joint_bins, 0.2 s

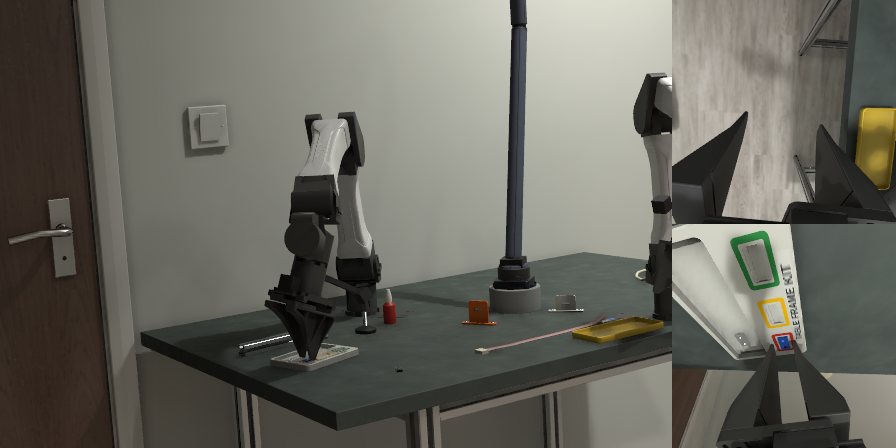R joints 10 28 91 44 104 29, 476 -244 826, 32 -18 -93, 36 93 -6, 20. L joints -26 -6 121 58 68 110, 358 329 909, 27 -29 -92, -72 -69 0, 75. Camera 2129 467 1256, -92 -36 -12, -36 93 -7

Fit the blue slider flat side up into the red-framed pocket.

128 128 127 131 129 128 150 128 128 128 128 128 128 255
